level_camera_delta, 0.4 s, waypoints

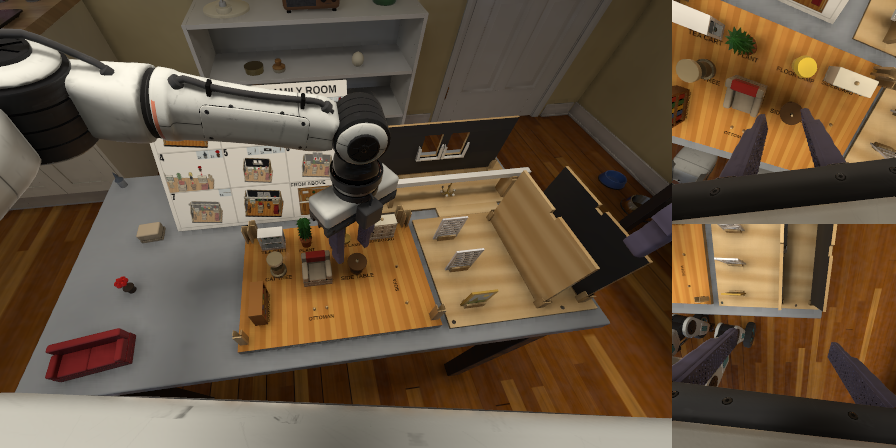R 418 275 173, 0 100 0, 100 0 2, 128. L 28 454 275, 1 100 1, 81 -1 58, 48. Base. Head 2 54. Camera 562, 0 81 59, 100 0 0

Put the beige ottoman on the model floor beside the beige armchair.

R499500500 L358489504500513501514 B500500500
